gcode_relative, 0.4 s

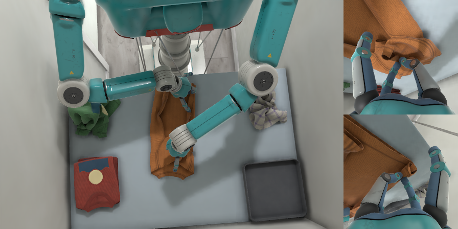R 268 31 832, 7 47 -88, 14 87 47, 0, tips 0 -4 122, 75 0 122, 0 8 123, -75 0 122. L 493 -49 851, 15 -10 -98, 16 98 -8, 0, tips 0 5 124, 75 0 122, 0 -7 123, -75 0 122. Base. Camera 495 -66 1932, -13 1 -99, 10 99 0

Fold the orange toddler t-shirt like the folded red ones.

T1 G91 G1 X0.1 Y-1.5 Z-3.6 A1.2 B-0.2 C0.0 S0.0
T2 G91 G1 X-1.2 Y-5.9 Z-7.9 A-0.4 B-0.6 C-0.4 S0.0
